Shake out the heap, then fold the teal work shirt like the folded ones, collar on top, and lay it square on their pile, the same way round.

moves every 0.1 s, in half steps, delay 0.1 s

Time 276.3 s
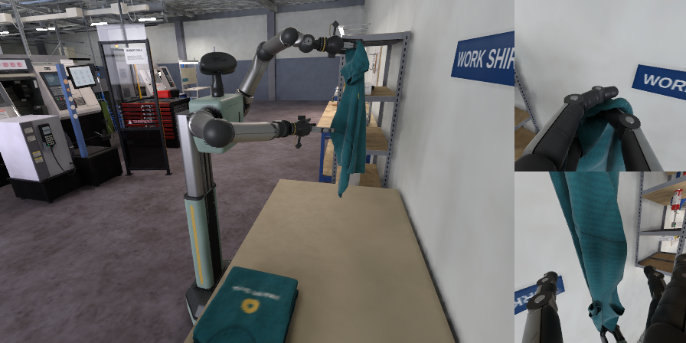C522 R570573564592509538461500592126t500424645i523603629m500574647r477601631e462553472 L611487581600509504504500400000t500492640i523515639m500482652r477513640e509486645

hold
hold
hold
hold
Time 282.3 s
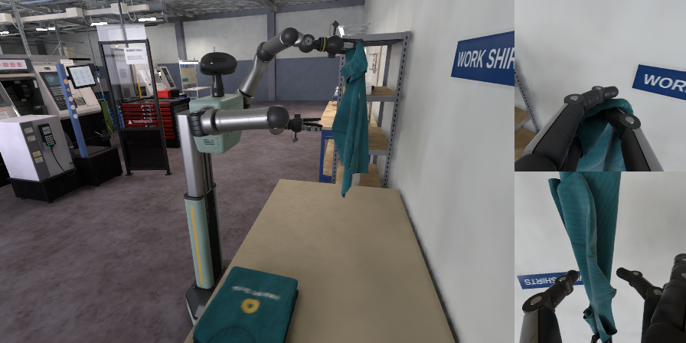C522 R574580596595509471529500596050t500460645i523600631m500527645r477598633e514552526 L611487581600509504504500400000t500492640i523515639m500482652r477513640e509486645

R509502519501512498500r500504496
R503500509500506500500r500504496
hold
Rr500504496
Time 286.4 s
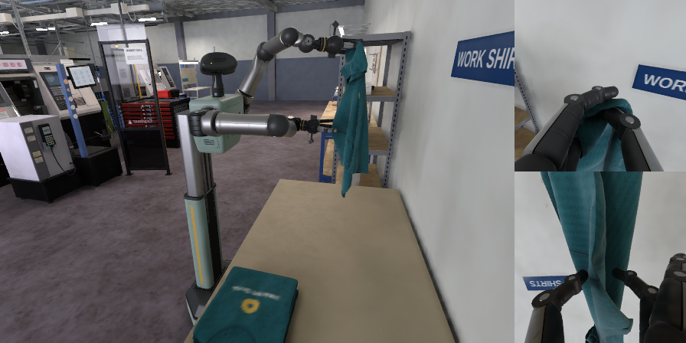C522 R592581586593509463537500593034t500473645i523600631m500525646r477602629e514560524 L611487581600509504504500400000t500491640i523515639m500481652r477513640e509486645

Rm500498500
Rt500510498i500501499m500487496r500498502
Rt500501501i500503497m500499501r500501500
Rt500503501m500500501
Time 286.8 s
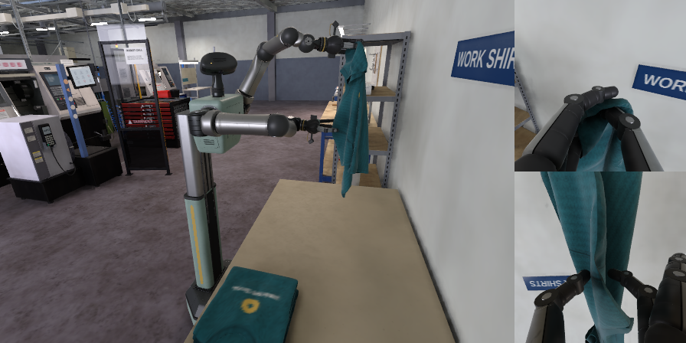C522 R592581586593509463537500593018t500479644i523599633m500515644r477601630e514560524 L611487581600509504504500400000t500492640i523515639m500482652r477513640e509486645

Rt500502500i500503497m500498500r500501500
Rt500499501i500504497m500502501r500501499
Rt500502500m500499501
Rm500499500
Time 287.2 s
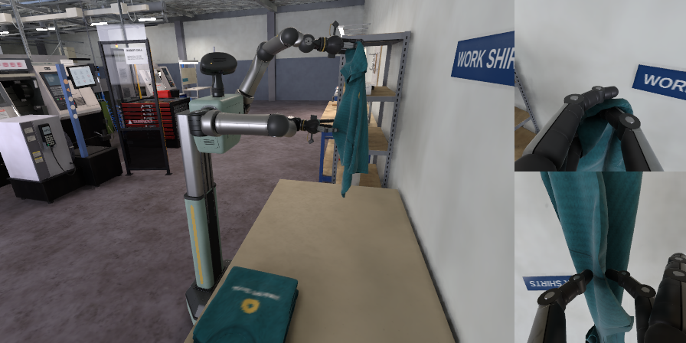C522 R592581586593509463537500593019t500480645i523601631m500516646r477601631e514560524 L611487581600509504504500400000t500492640i523515639m500482652r477513640e509486645

Rt500509497i500499500m500487495r500499500
Rt500502500i500501499m500499500r500503498
Rt500502500i500501499m500498500r500503497
Rt500508498i500497502m500491497r500502498
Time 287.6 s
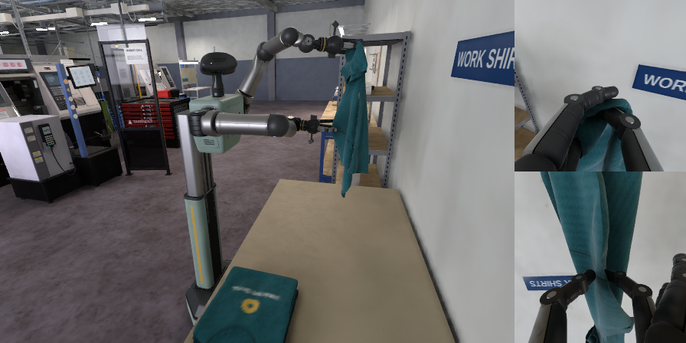C522 R592581586593509463537500593008t500484644i523601630m500510644r477599633e514560524 L611487581600509504504500400000t500491640i523515639m500481652r477513640e509486645

Rt500500501i500501499m500501502r500504497
Rt500503501i500501499m500502502
Rt500503499i500501499m500497499r500504497
Rt500512495i500496504m500483491r500499501
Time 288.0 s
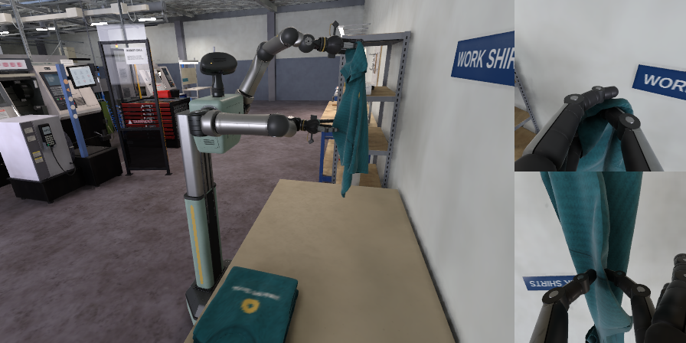C522 R592581586593509463537500593005t500487644i523602630m500510646r477600631e514560524 L611487581600509504504500400000t500492640i523515639m500482652r477513640e509486645

Rt500518491i500494505m500473485r500495504
Rt500499501i500502499m500502502r500502498
Rt500510496i500499500m500486493r500501499
Rt500521489i500496503m500470481r500499501
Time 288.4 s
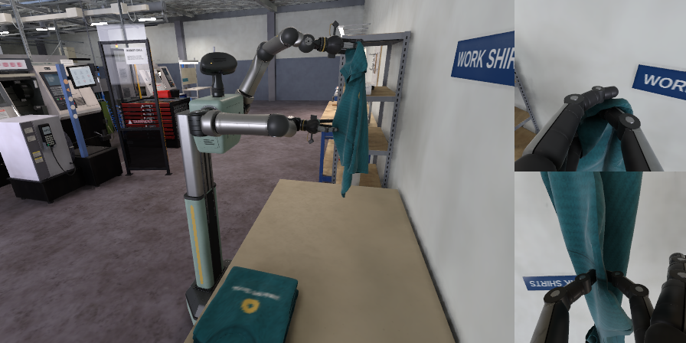C522 R592581586593509463537500593000t500489644i523600632m500506645r477600632e514560524 L611487581600509504504500400000t500492640i523515639m500481652r477513640e509486645

Rt500528483m500462471r500494505
Ri500494505m500463472
Ri500493505r500493505
Ri500493504r500494504
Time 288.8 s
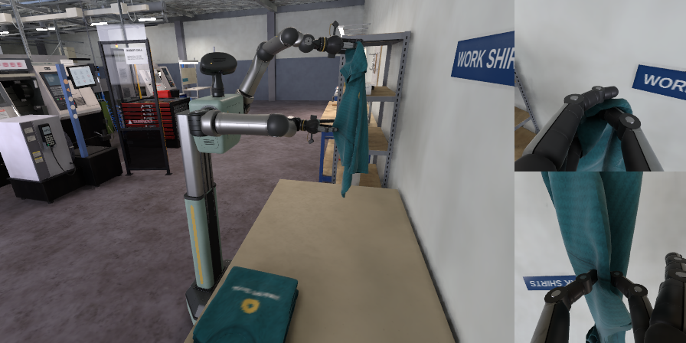C522 R592581585593509463537500593000t500490643i523594636m500505644r477595636e514560524 L611487581600509504504500400000t500492640i523515639m500482652r477513640e509486645

Ri500493504r500495503
Ri500493504r500494504
Ri500493504r500494504
Ri500493504r500494503
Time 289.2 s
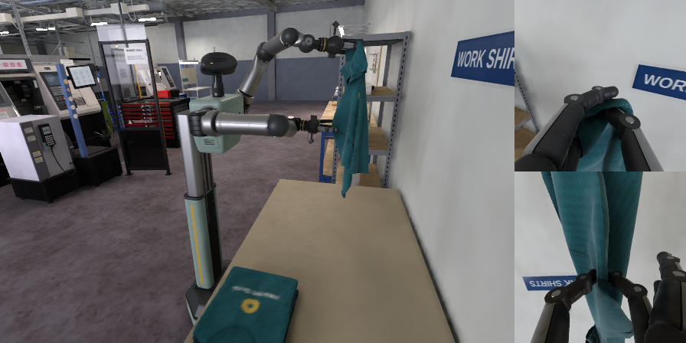C522 R592581586593509463537500593000t500490643i523584642m500504644r477587641e514560524 L611488582600509504504500400000t500492640i523515639m500482652r477513640e509486645

Ri500494503r500497501
Rr500499500
Rr500497501
Rr500495502
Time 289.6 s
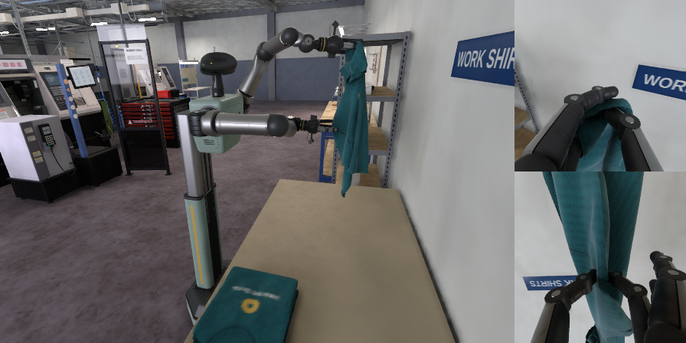C522 R592581586593509463537500593000t500490643i523579645m500504644r477583643e514560524 L611487581600509504504500400000t500491640i523515639m500481652r477513640e509486645

Ri500499500
Rr500496502
Rr500498501
hold
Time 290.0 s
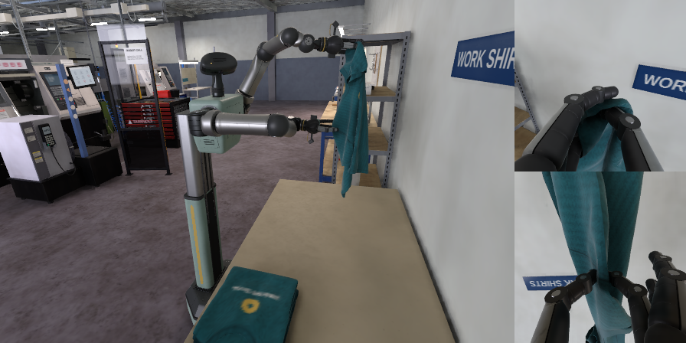C522 R592581586593509463537500593000t500490643i523578645m500504644r477578645e514560524 L611487581600509504504500400000t500492640i523515639m500482652r477513640e509486645

hold
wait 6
R490496486496496501500 L496498507496500501500
R484494472489492503500 L494500513489502503500
R477492455482486505500 L490502518484504503500
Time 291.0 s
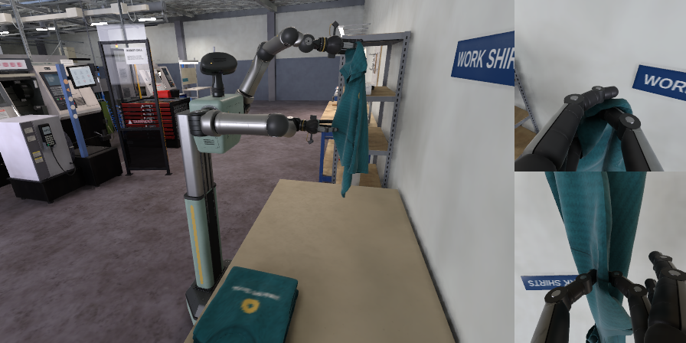C522 R591581584593508465535502594000t500490643i523578645m500504644r477578645e513559522 L611488582599509503504497400000t500492640i523515639m500482652r477513640e509486646

R469488444477482505500 L488504524479504506500
R465484439477480505500 L488506525477504507500
R466484441477480507500 L488508525477504507500
R470482442475480507500 L487510527475506505500
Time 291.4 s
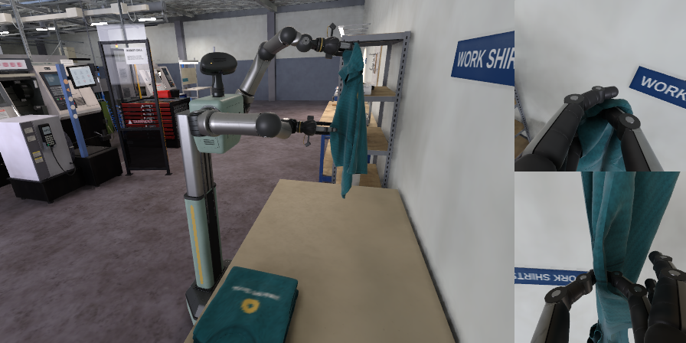C522 R585578570597508479519522596000t500490643i523578645m500504644r477578645e501555500 L609490588599514498501480402000t500492640i523515639m500482652r477513640e511485657

R473482447477482505500 L488512525477506505500
R474480456479482506500 L488512525479504506500
R474484462481484507500 L487510521481504507500
R476482463482484505500e425600459 L488510519481504507500
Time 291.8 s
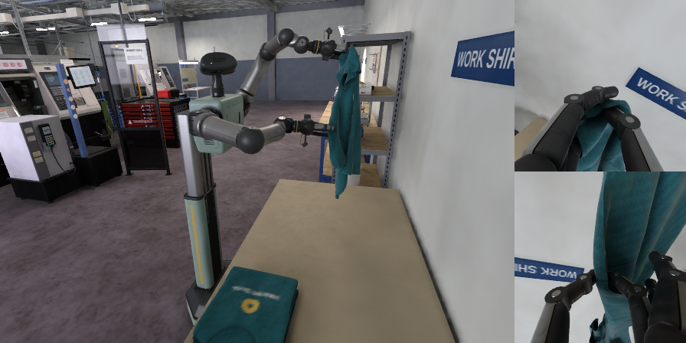C522 R580575561599510490506536593000t500490643i523578645m500504644r477578645e488564487 L607493592598517492498466406000t500491640i523515639m500481652r477513640e513485666

R479478466482484503500e434576471 L488510519482504505500
R478476464480484502500e441558481 L487510521482504505500
R476476463480484504500e452526480 L486512525479504506500
R474472462477482505500e454486473 L485516527477504507500
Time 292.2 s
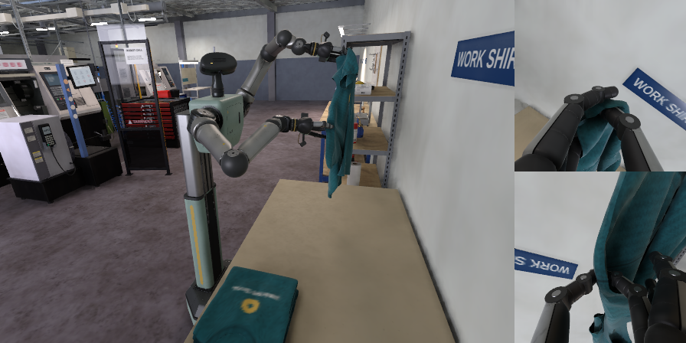C522 R575571553599511500494549587000t500491643i523578645m500504644r477578645e473583480 L604495595597519486497453412000t500492640i523515639m500482652r477513640e514487674

R474472462477482507500e455462469 L483518526477504507500
R475472467477482507500 L481518526477504507500
R476468471474484509500 L481518526477504512500
R475466473472488510500 L481518526478504516500
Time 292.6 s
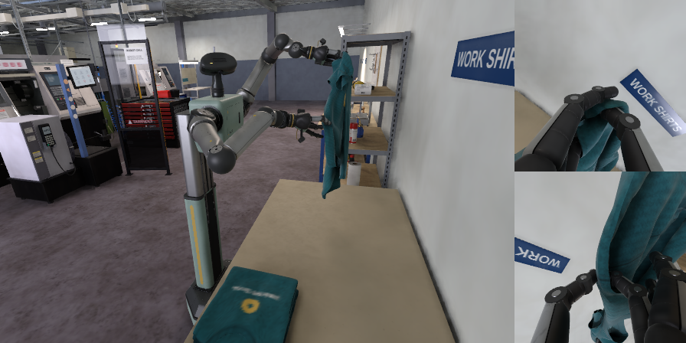C522 R570564544598518512479565573000t500491643i523578645m500504644r477578645e461574472 L600500601595522479498436423000t500492640i523515639m500482652r477513640e516491687

R475464473472492510500 L481520526479504521500
R476462476472494510500 L479522527480504523500
R476458478470494509500 L477524526480504523500e502516539
R476456478469492511500e497444497 L477526526478504522500e502518540
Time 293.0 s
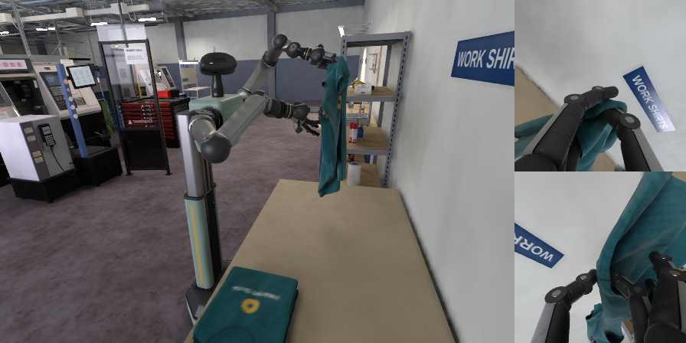C522 R565558539596526513471576558000t500491643i523578645m500504644r477578645e459566471 L597505605591532473506426433000t500491639i523515639m500481652r477512640e517494694

R475454479469492511500e500442500 L475528526478502522500
R474452481470494509500 L473530525478502522500
R476450484472494510500e501444504 L476532524479504521500
R478448485472492510500e492436506 L476534524479504521500
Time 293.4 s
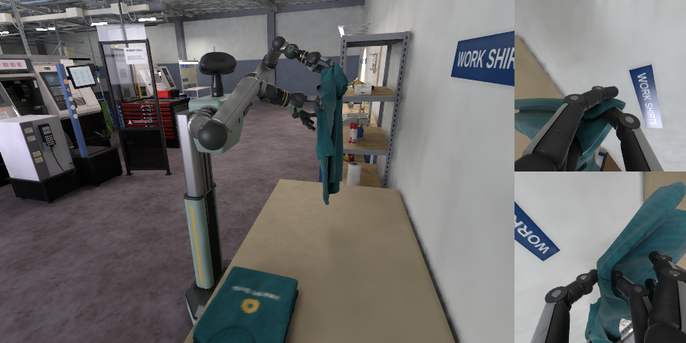C522 R559547533592537511462586534000t500491643i523578645m500505644r477578645e457551470 L591513610583541463518417448000t500492639i523515639m500482652r477512640e517501706

R477444486472492510500e487430508 L473534525478504522500
R475444488470492509500e488428513 L469534526478504522500
R473442492470492509500e491430516 L469534526481504521500
R475442494472494510500e490428520 L469534524481504521500
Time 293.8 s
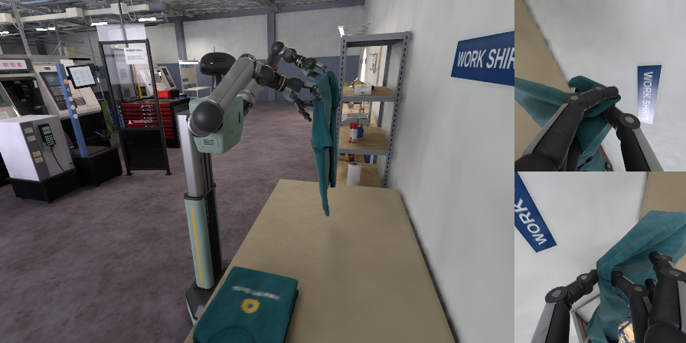C522 R555535530589545507454588512000t500491643i523578645m500505644r477578645e454536473 L585521615575547454531413461000t500491639i523515639m500481652r477512640e517509716

R480452496477496507500e488438519 L475532519482504517500
R488464498482496505500e489454515 L481524515487502515500
R492478498489498503500t500525485e494472511 L487514507493502508500
L494502500
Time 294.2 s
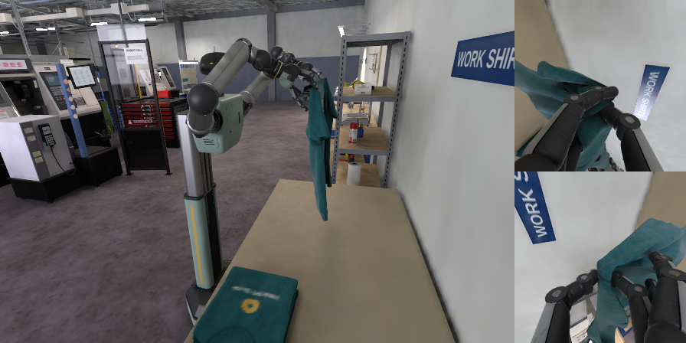C522 R552527529587550503451587499000t500492643i523578645m500505644r477578645e451526476 L581527618569550448539413469000t500491639i523515639m500481652r477512640e517515722

L496498499500500500500
hold
hold
hold
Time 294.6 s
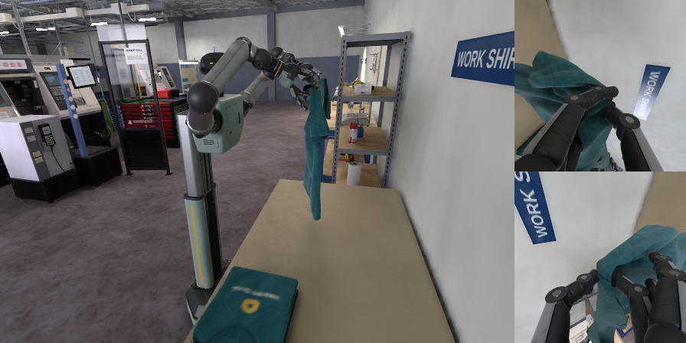C522 R552527528587550503450587498000t500492643i523578645m500505644r477578645e451525476 L581527618569550448539413469000t500492639i523515639m500482652r477512640e517516723

hold
hold
hold
hold
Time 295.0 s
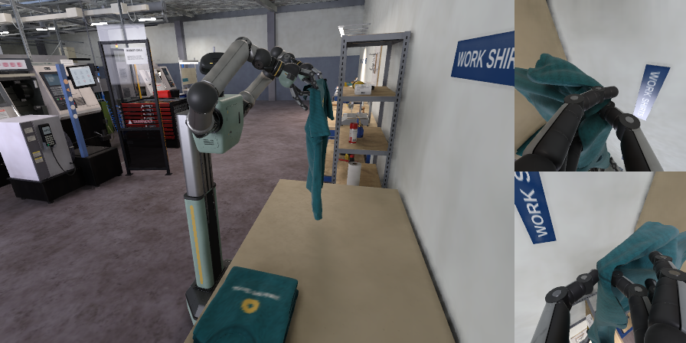C522 R552527528587550503450587498000t500492643i523578645m500505644r477578645e451525476 L581527618569550448539413469000t500491639i523515639m500481652r477512640e517516723

hold
hold
hold
hold
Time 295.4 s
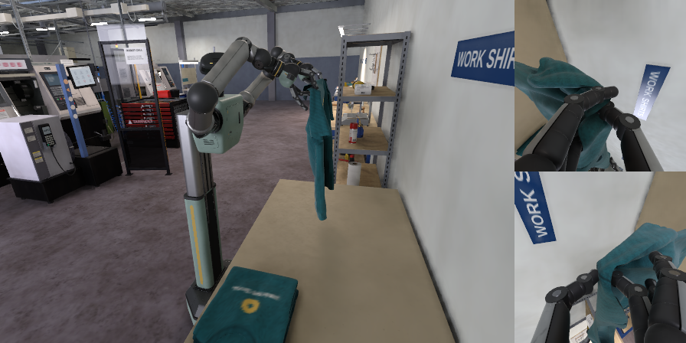C522 R552527528587550503450587498000t500492643i523578645m500505644r477578645e451525476 L581527618569550448539413469000t500492639i523515639m500482652r477512640e517516723

hold
hold
hold
hold
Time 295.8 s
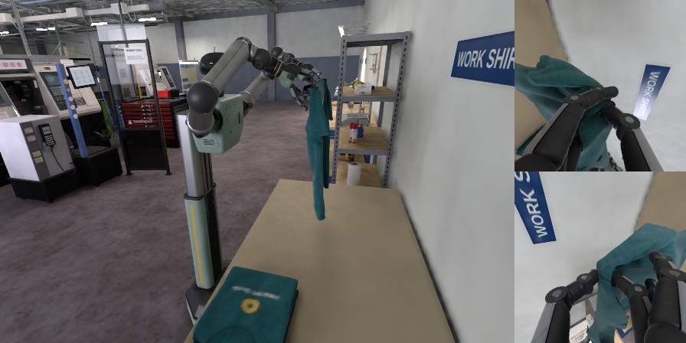C522 R552527528587550503450587498000t500492643i523578645m500505644r477578645e451525476 L581527618569550448539413469000t500492640i523515639m500482652r477512640e517516723

hold
hold
hold
hold
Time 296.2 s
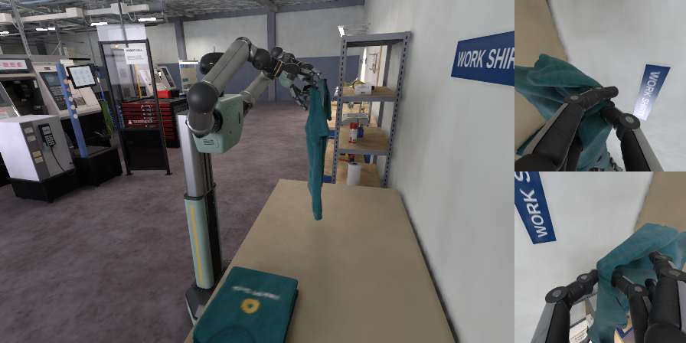C522 R552527528587550503450587498000t500492643i523578645m500505644r477578645e451525476 L581527618569550448539413469000t500491639i523515639m500481652r477512640e517516723

hold
hold
hold
hold
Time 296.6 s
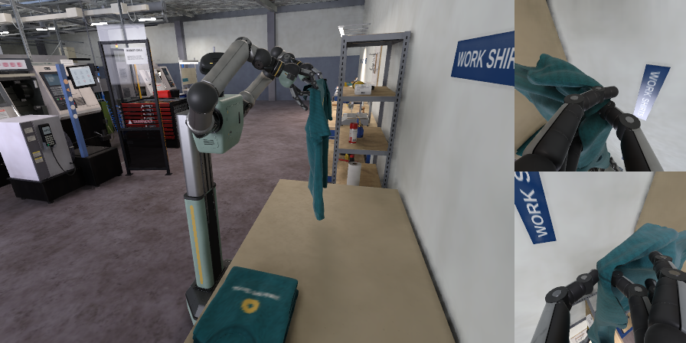C522 R552527528587550503450587498000t500492643i523578645m500505644r477578645e451525476 L581527618569550448539413469000t500492639i523515639m500482652r477512640e517516723

hold
hold
hold
hold
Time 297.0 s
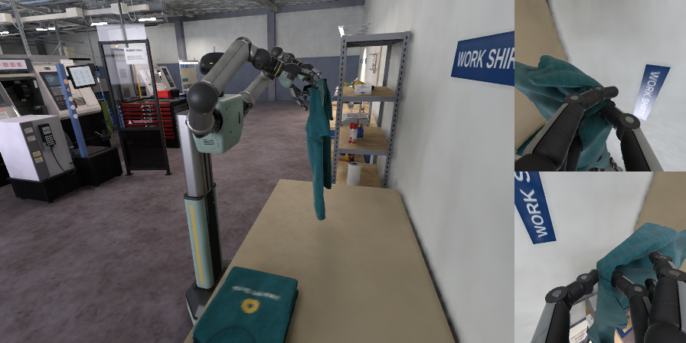C522 R552527528587550503450587498000t500492643i523578645m500505644r477578645e451525476 L581527618569550448539413469000t500492639i523515639m500482652r477512640e517516723

hold
hold
hold
hold
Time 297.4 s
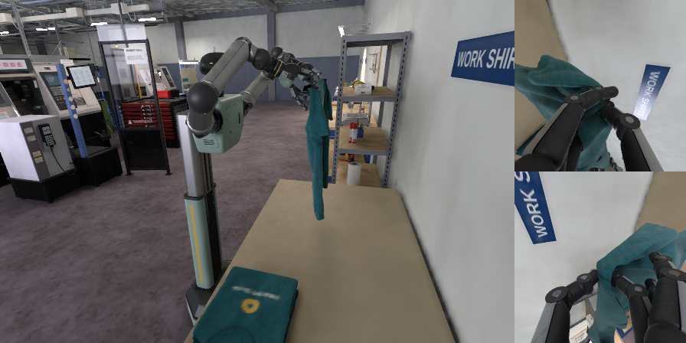C522 R552527528587550503450587498000t500492643i523578645m500505644r477578645e451525476 L581527618569550448539413469000t500491639i523515639m500481652r477512640e517516723

hold
hold
hold
hold
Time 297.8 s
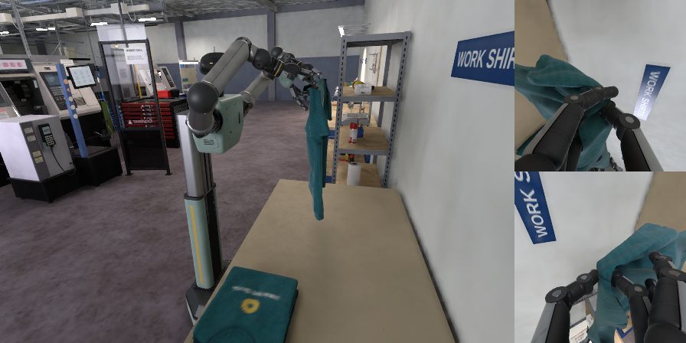C522 R552527528587550503450587498000t500492643i523578645m500505644r477578645e451525476 L581527618569550448539413469000t500492639i523515639m500482652r477512640e517516723

hold
hold
hold
hold
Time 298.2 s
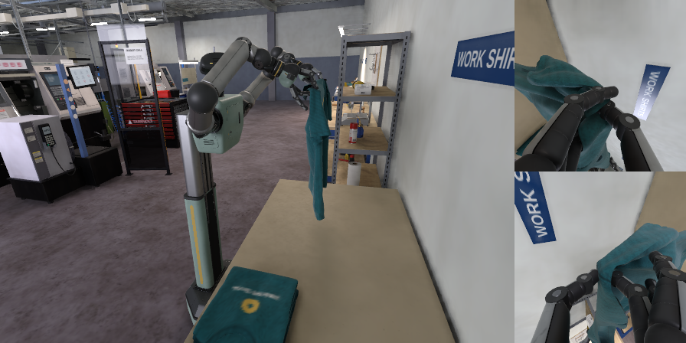C522 R552527528587550503450587498000t500492643i523578645m500505644r477578645e451525476 L581527618569550448539413469000t500491639i523515639m500481652r477512640e517516723

hold
hold
hold
hold
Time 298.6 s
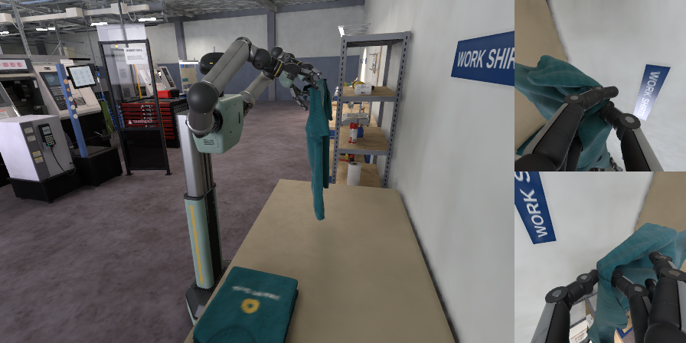C522 R552527528587550503450587498000t500492643i523578645m500505644r477578645e451525476 L581527618569550448539413469000t500491639i523515639m500481652r477512640e517516723

R560452481501498477500e501502498 L561452480485500483500
R615414461503498459500e513510498 L615414463472502468500
R589440465501500469500 L590442474480500477500
R519496491500500494500 L520496496495500496500
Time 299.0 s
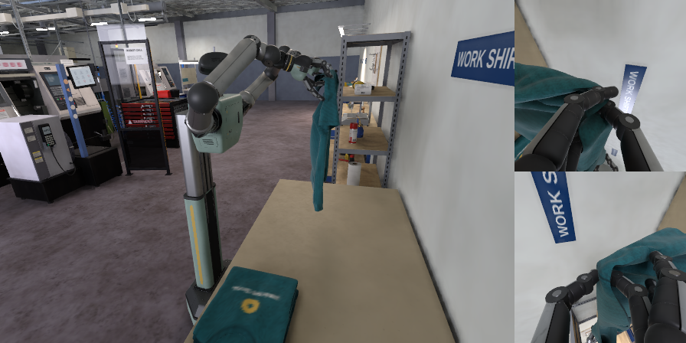C522 R567516524594534504466594499000t500492642i523578645m500505644r477578645e453526476 L595516613575534443527406479000t500492639i523515639m500482652r477513640e520517721

R407576534500498534500 L407576529521500528500
R328634561496498564500 L327634556541500551500e467484517
R360598544497502549500 L363600549532498537500e477484507
R463518509500502513500 L466518514508498509500
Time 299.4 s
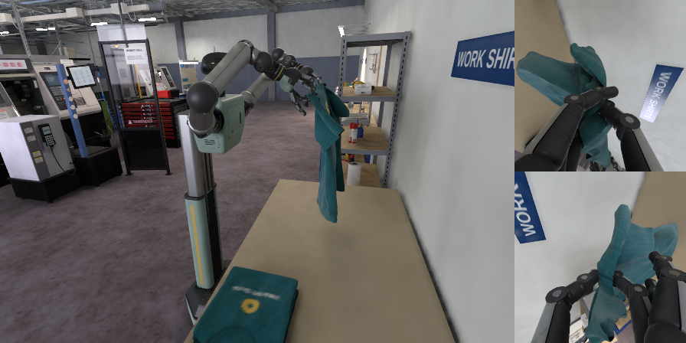C522 R547535530581558504442582497000t500492643i523578645m500505644r477578645e450525476 L576535619565558450546419464000t500491639i523515639m500481652r477513640e517517723

R593428471501500469500e517506499 L592428468478502476500
R676364441503500438500e530518499 L674364442461502452500
R631398451502500453500 L634400461470498463500
R531474482500500485500 L533474494491498489500
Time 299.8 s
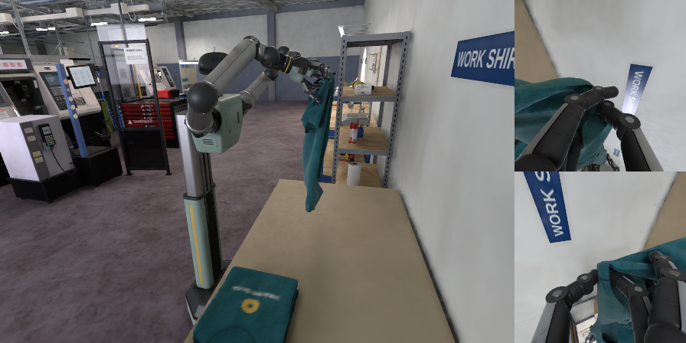C522 R567518524593536504464593499000t500492642i523578645m500505644r477578645e452525476 L596517613574536443528407478000t500491639i523515639m500481652r477513640e520517721

R399566535499500531500 L395566532519502525500
R316626565497500562500 L312626558539502548500e467484519
R357596547498502547500 L358596549530498537500e479482508
R466522508500500513500 L468522515509498511500
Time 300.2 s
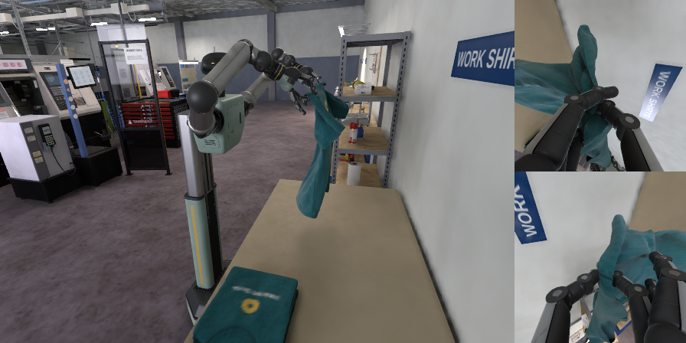C522 R543535531581559503441581497000t500492642i523578645m500505644r477578645e449524476 L572535621564559451547419464000t500491639i523515639m500481652r477512640e516516724

R603430468501498469500m500462471 L601430465480500477500
R681368440503500438500e532520500 L681368438461500452500e536514478
R631402451502502453500 L634400461470500463500e523512486
R525472487500502487500 L528472496491500489500
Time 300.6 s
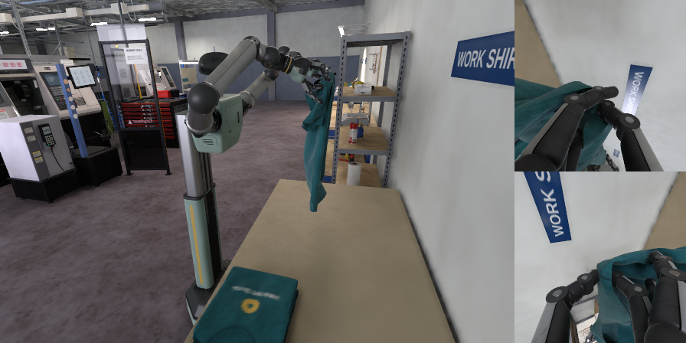C522 R568518523593535505465594499000t500492642i523578645m500505645r477578645e453526476 L596518613574536443529407479000t500491639i523515639m500481653r477513640e520517720

R393564539499498531500 L391564533520500523500
R313626567498498560500 L311626560539500548500e467484517
R360596544498502547500 L361596548530498537500e479486508
R459536510e500486506 L459534516
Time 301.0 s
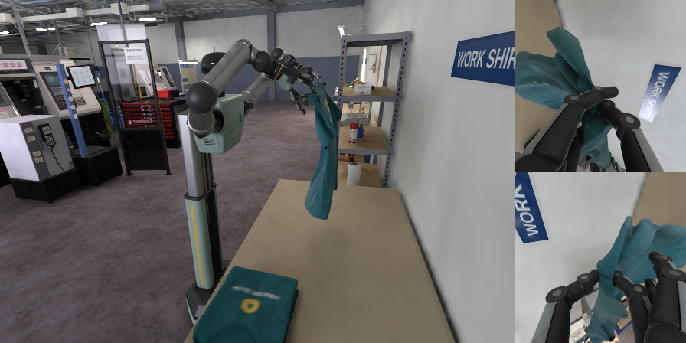C522 R546534530582557504443582497000t500492643i523578645m500505645r477578645e449525476 L575534620565558450546418465000t500491639i523515639m500481653r477513640e517517723

R551486485501500496500e498484506 L549486484497500497500
R585462470501500484500e491482508 L585462470489502488500
R557468480500500487500e492486506 L557468480490500491500
R504488499499500496500e495492503 L504490499499500497500
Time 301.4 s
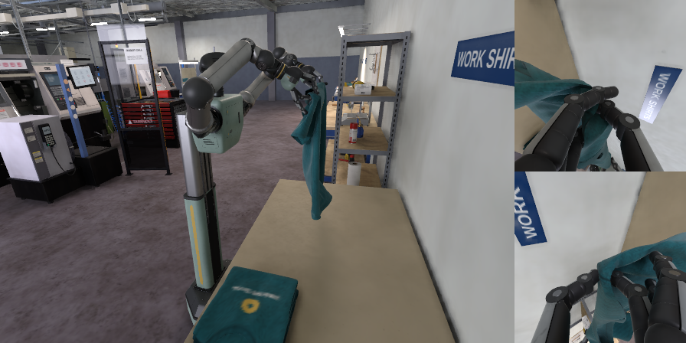C522 R557531527584555504446584498000t500492643i523578645m500505644r477578645e448521477 L585531616566554449544416467000t500491639i523515639m500481653r477513640e519516721

R455514517498498512500e483480507 L453514515508500509500
R434538523498498525500e477468514 L432536522515500519500
R455530515498500518500e486476512 L455532515512500514500
L491514503
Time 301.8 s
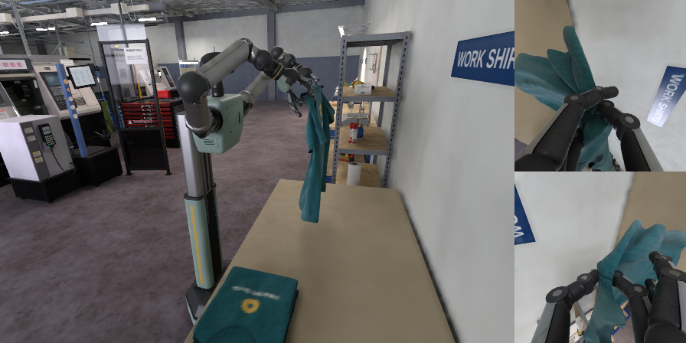C522 R547536530578563504437578497000t500492643i523578645m500505644r477578645e444517479 L575536620562563452550422462000t500490639i523515639m500481653r477513640e517515721

hold
R507502498501500503500
hold
L491494503500500500500
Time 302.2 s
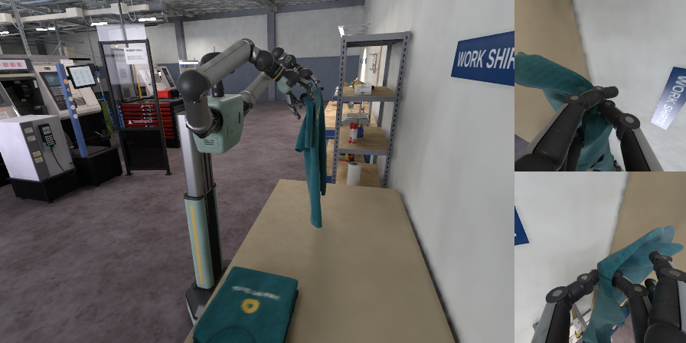C522 R548538530576565504435576497000t500492643i523578645m500505644r477578645e444516479 L577538619561564453551423461000t500491639i523515639m500481653r477513640e518514721

hold
hold
hold
R504502499 L502502501
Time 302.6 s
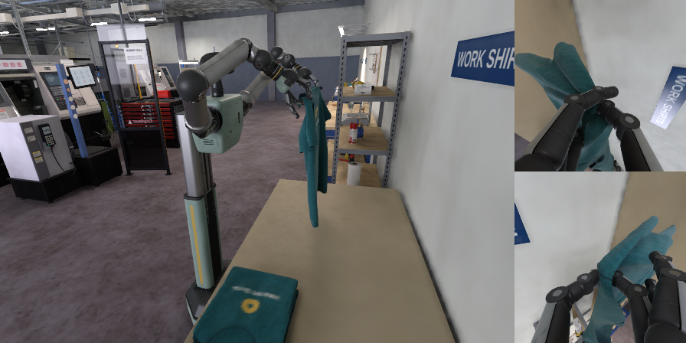C522 R547537530576564504436577497000t500492643i523578645m500505644r477578645e443516479 L576537620561564453551423461000t500491639i523515639m500481653r477513640e517514721

L504502501
hold
hold
hold
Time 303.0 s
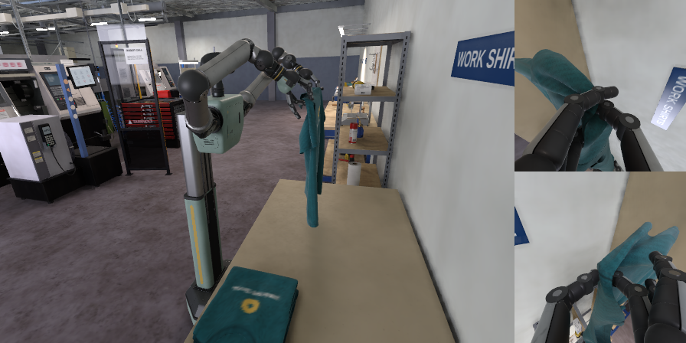C522 R548537530576565504435576497000t500492643i523578645m500505644r477578645e444516479 L577537620561564453551424461000t500490639i523515639m500481653r477513640e518514721

hold
hold
hold
hold
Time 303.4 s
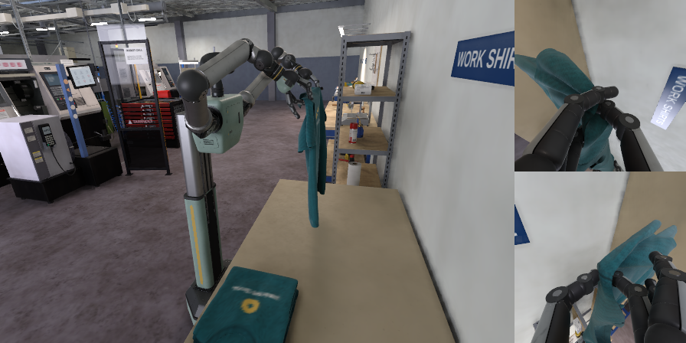C522 R548537530576564504436576497000t500492643i523578645m500505644r477578645e444516479 L576537620561564453551423461000t500491639i523515639m500481653r477513640e518514721

hold
hold
hold
hold
